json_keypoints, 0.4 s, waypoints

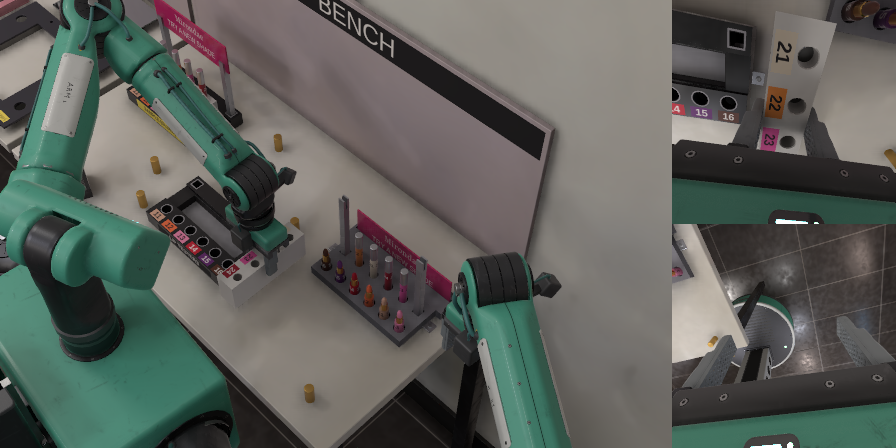R 460 -295 282, 0 0 -100, 0 -100 0, 110. L 412 179 86, 0 -1 -100, 9 -100 1, 40. Camera -82 -697 1434, 38 50 -78, 78 -63 -3
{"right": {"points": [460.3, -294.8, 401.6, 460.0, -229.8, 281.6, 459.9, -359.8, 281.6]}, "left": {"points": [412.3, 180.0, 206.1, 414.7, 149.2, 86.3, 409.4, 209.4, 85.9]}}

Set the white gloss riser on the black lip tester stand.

{"right": {"points": [459.9, -294.1, 401.9, 459.8, -229.2, 281.9, 459.7, -359.2, 282.0]}, "left": {"points": [413.0, 227.9, 211.8, 418.6, 218.9, 91.8, 408.1, 236.3, 91.8]}}
